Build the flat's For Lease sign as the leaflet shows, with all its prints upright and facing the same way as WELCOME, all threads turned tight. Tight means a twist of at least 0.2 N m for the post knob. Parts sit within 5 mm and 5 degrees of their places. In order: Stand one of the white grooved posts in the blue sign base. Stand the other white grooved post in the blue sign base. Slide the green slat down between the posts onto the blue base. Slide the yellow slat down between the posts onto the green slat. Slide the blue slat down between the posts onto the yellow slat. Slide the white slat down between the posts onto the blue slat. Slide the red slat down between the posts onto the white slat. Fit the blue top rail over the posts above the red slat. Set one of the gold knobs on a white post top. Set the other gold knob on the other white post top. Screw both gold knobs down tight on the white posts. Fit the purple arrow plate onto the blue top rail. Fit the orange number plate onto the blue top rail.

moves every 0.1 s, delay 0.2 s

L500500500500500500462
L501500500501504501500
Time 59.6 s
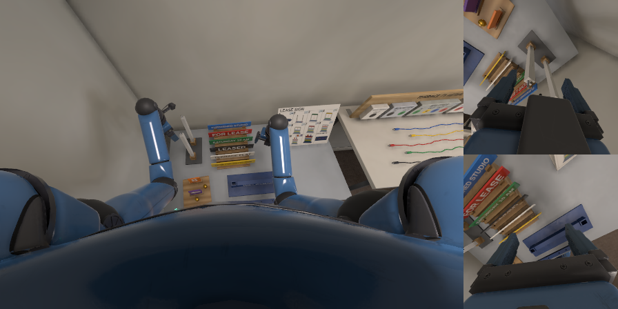C564 R542687355498599514595507469094e549649270 L415673363501599517433488574094e434643281

L502500499501510502500
L503501499502516503500
L504501499503523505500
L505501499504527506500
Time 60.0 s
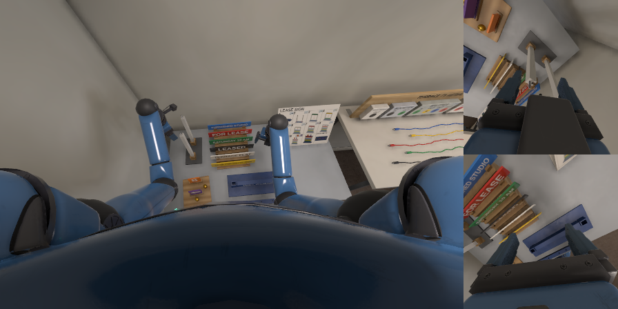C564 R542687355498599514595507469094e549649270 L416673363501598519445485582061e434644280

L505501499504528507500
L505502499503528507500
L505502499503528507500
L505502499504528508500
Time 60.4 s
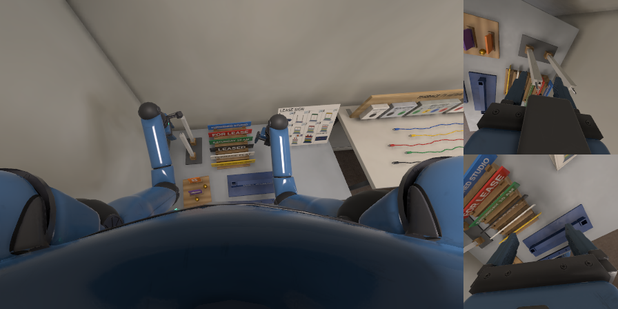C564 R542687355498599514595507469094e549649270 L418674363500597524491476597056e436645276

L505502498504527508500
L505501498503527509500
L505501499503528509500
L505501499503528509500
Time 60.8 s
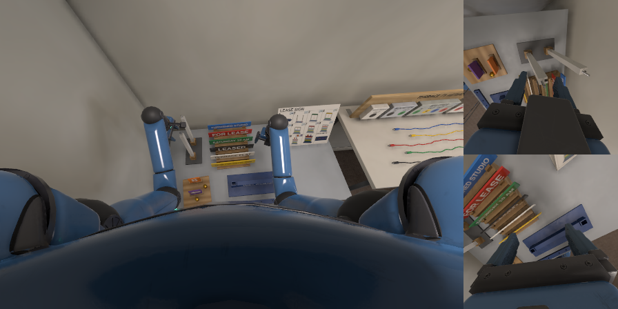C564 R542687355498599514595507469094e549649270 L420675362498596529529473592056e437647272

L505502499503527510500
L505502499503527510500
L506501499503527510500
L506501499503527511500
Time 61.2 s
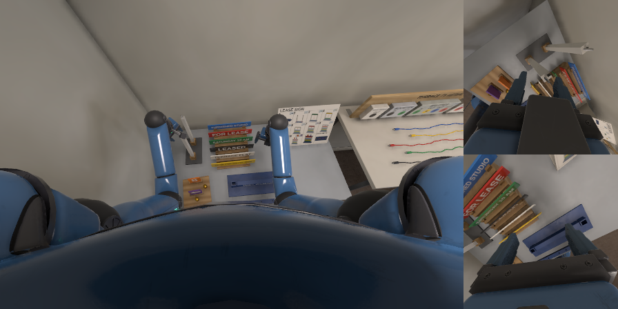C564 R542687355498599514595507469094e549649270 L423676362498594534568477569056e439648268

L505502498503526512500
L505502499503526512500
L505502499502526511500
L504500499502521510500
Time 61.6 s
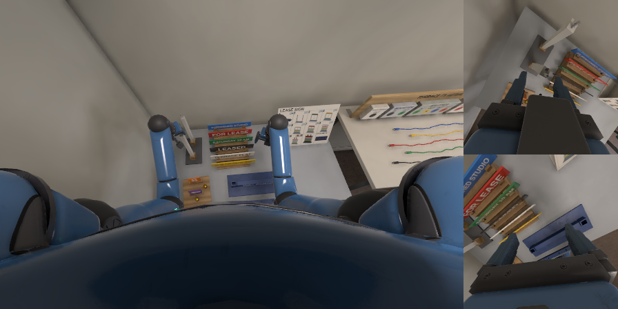C564 R542687355498599514595507469094e549649270 L425677361496592539593489535056e440649264

L503500499502515507500
L502501499501509504500
L500500500500504502500
hold
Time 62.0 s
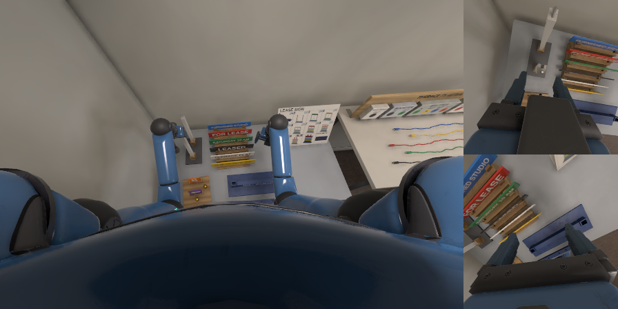C564 R542687355498599514595507469094e549649270 L426677361496590542599500510056e441650261

L500500500
hold
L500506502
L499515507
L499520510
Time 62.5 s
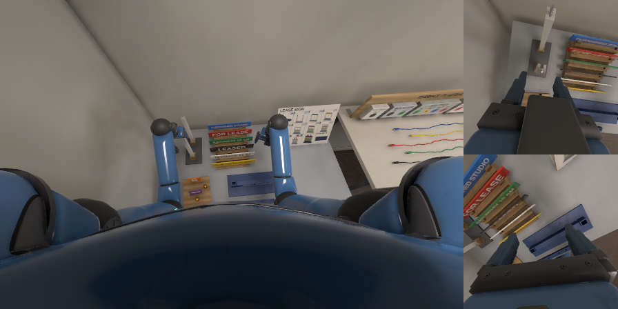C564 R542687355498599514595507469094e549649270 L426677361496591542600500509056e441650262

L499522510
L499522510
L499520509
L499518508
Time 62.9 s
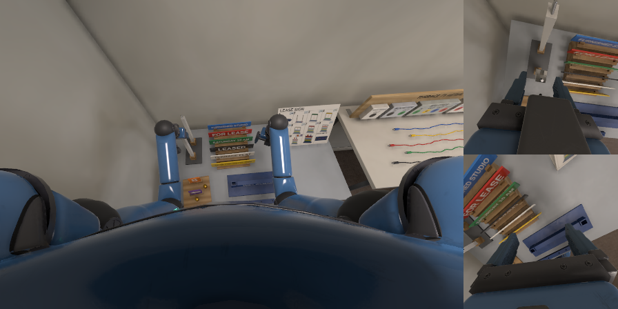C564 R542687355498599514595507469094e549649270 L426687365496591542600500509056e440649264

L500517508
L500512506
hold
hold
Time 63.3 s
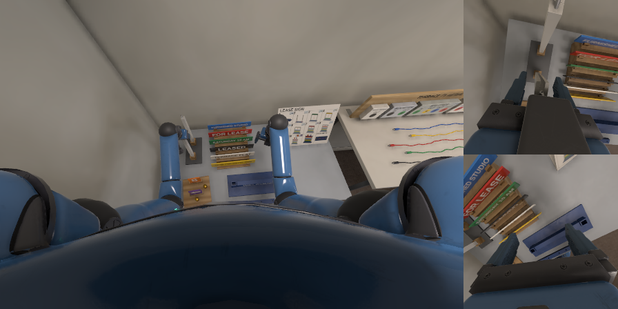C564 R542687355498599514595507469094e549649270 L426695369496591542600500509056e440649266

hold
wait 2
L500500500500500500460
L500500500500500500460
L500500500500500500460
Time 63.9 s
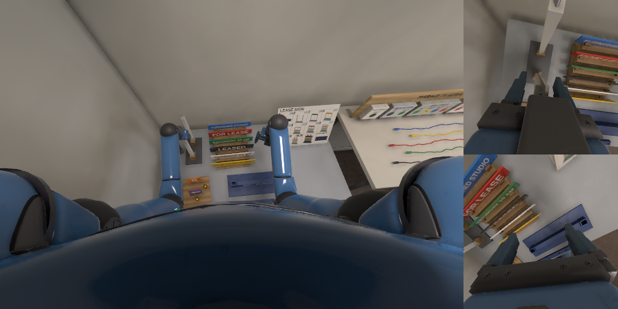C564 R542687355498599514595507469094e549649270 L426695370496591542600500509056e440649266

hold
hold
L500499500500500500460
L500499500500500500469
hold
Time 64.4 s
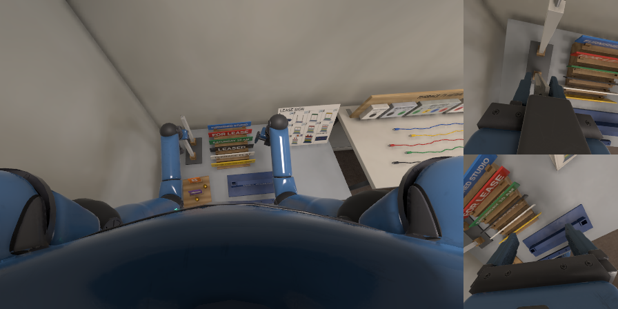C564 R542687355498599514595507469094e549649270 L426695370496591542600500509024e440649266

L500497500
L500489499
L500480499
L500474500
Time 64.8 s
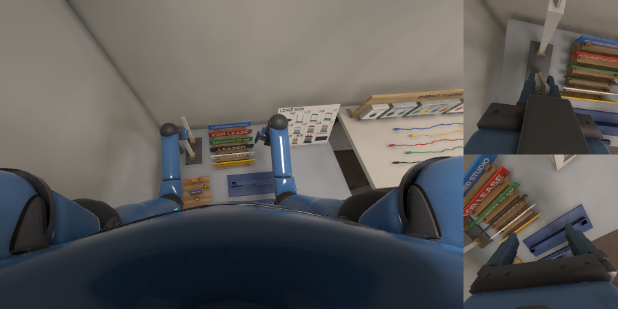C564 R542687355498599514595507469094e549649270 L426693369496591542600500509024e440649266

L501471500
L504474497499502500500
L510480493498505500500
L519487487497511501500
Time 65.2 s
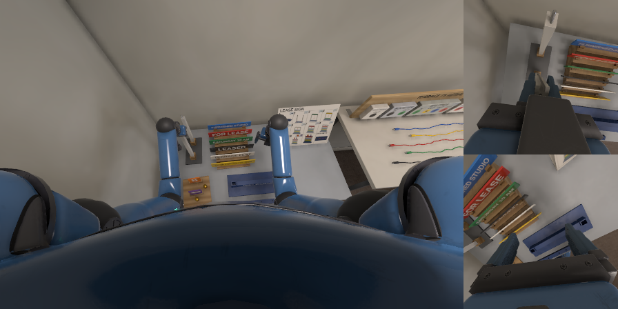C564 R542687355498599514595507469094e549649270 L426682369496591542600500508024e440648268

L527492481496516502500
L536492475496521502500
L543492470495525501500
L546493468495526500500
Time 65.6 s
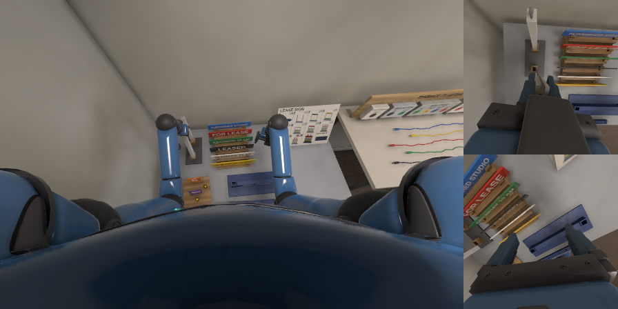C564 R542687355498599514595507469094e549649269 L436678363502593537599502490024e442649264

L547495467496527500500
L547496467496528499500
L546498467497528499500
L547500467498528498500
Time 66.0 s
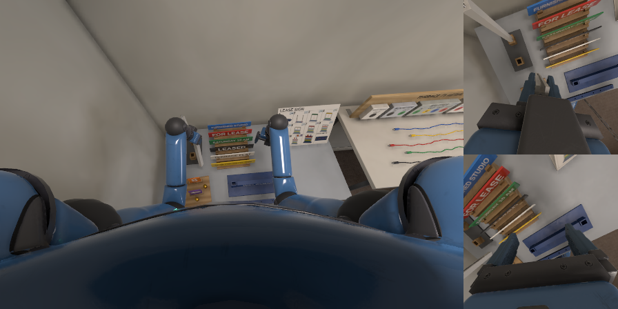C564 R542687355498599514595507469094e549649270 L459675347516595526584501446024e444650258

L548502466499528497500
L547504466500528496500
L546506466501528495500
L545506468502527495500
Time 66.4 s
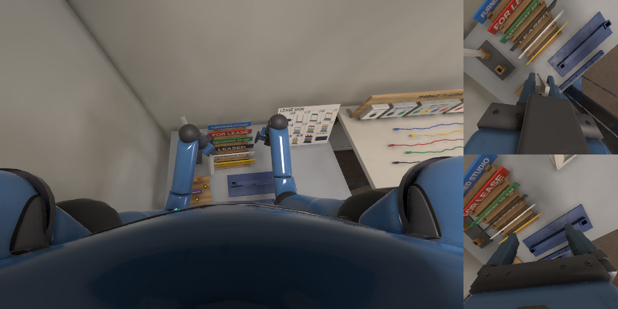C564 R542687355498599514595507469094e549649270 L480676332528595516554498416024e445651252

L542507470503524495500
L535507475503520495500
L527506481502516496500
L517507488501510497500
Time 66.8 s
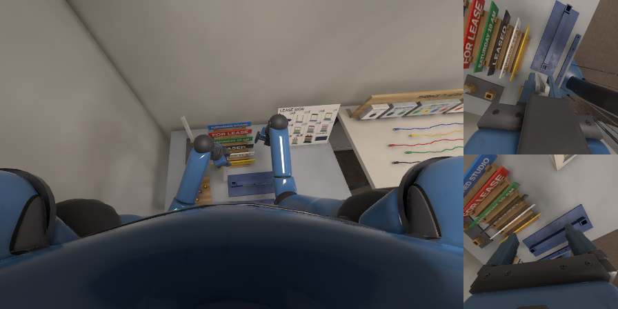C564 R542687355498599514595507469094e549649270 L498679320539592507520499402024e444651247

L509508494500505498500
L504505497
hold
hold
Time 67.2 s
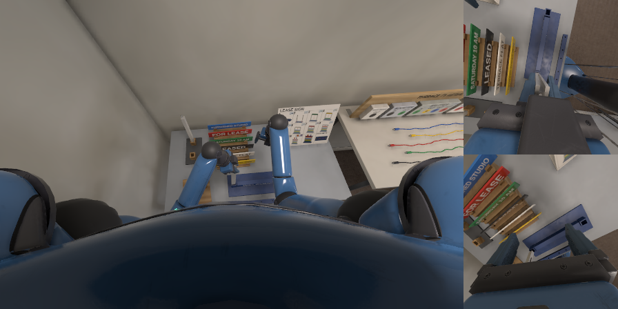C564 R542687355498599514595507469094e549649270 L503682316542591504510500401024e443651246

hold
L499501500
L499503500501500500500
L499505500
L500505500
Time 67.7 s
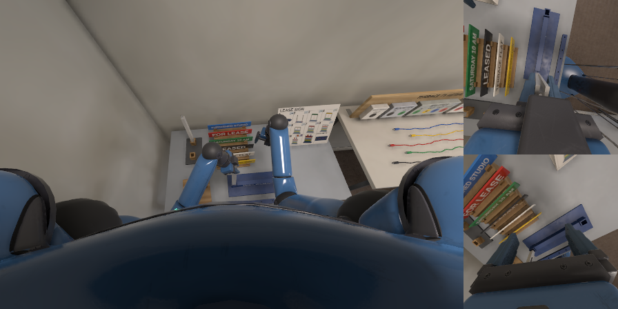C564 R542687355498599514595507469094e549649270 L503683316542591505510500401024e443651245

L500505501
L500505500
L500505500
L500505500
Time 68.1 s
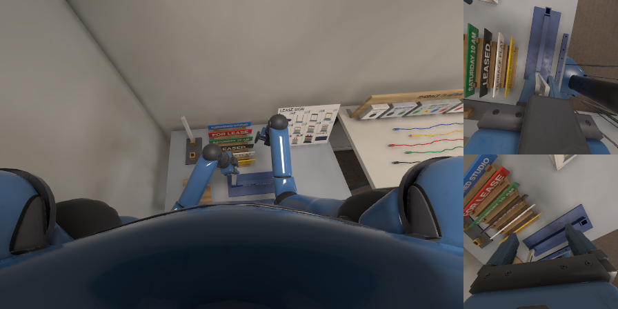C564 R542687355498599514595507469094e549649270 L503685316542591505510500401024e443651244

L500503500
hold
hold
L500506500
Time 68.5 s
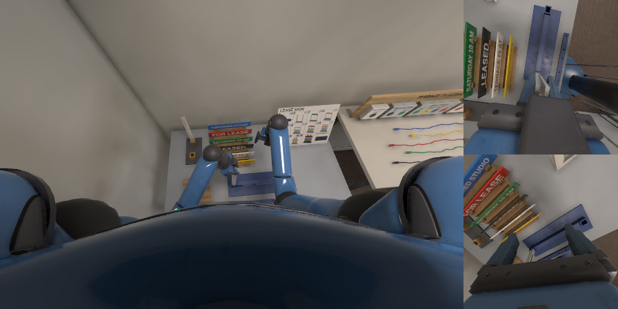C564 R542687355498599514595507469094e549649270 L503687316542591504510500401024e443651244

L500513500
L499514500
L499512500
L500511500
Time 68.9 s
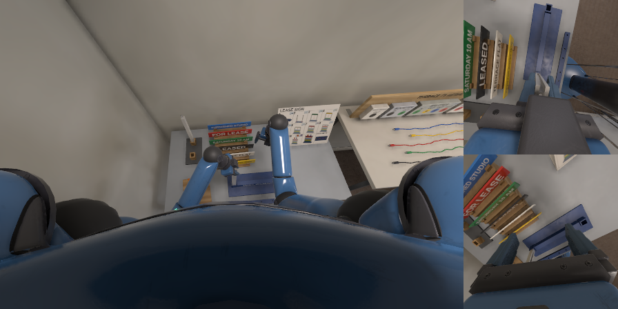C564 R542687355498599514595507469094e549649270 L503692316542591505510500401024e442651243

L500510500
L500506500
hold
hold
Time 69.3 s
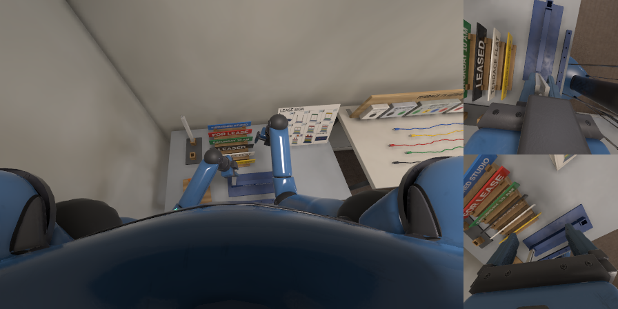C564 R542687355498599514595507469094e549649270 L503695316542591505510500401024e442651243

L500500500500500500532
hold
hold
hold
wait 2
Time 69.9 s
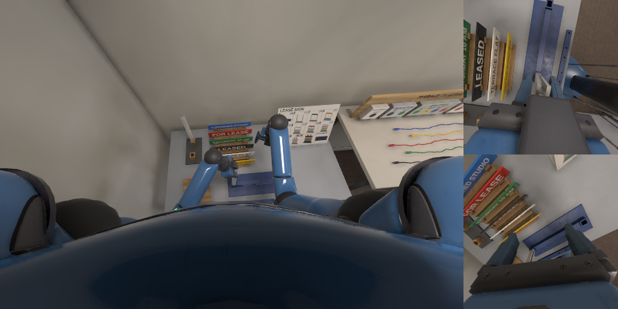C564 R542687355498599514595507469094e549649270 L503695316542591505510500401048e442651243

hold
hold
hold
hold
